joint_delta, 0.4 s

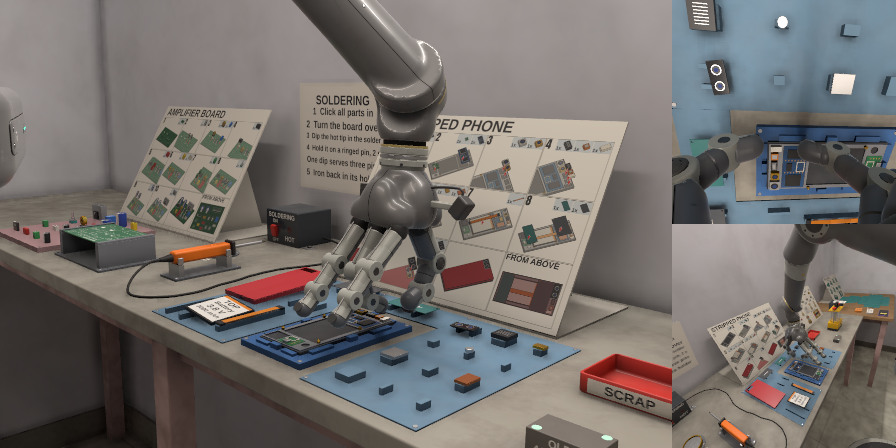R joints -43 59 -41 100 36 54 120, 575 111 36, -8 -3 -100, -92 -39 9, 33, tips 0 -33 162, 30 124 157, 0 24 160, -30 122 159. Torso joints 831. Base. Camera 204 -671 308, 35 92 -19, 94 -35 0

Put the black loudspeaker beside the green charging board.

R609543502375486539458492t500507496i500500500m500499500r500503497 B500500500
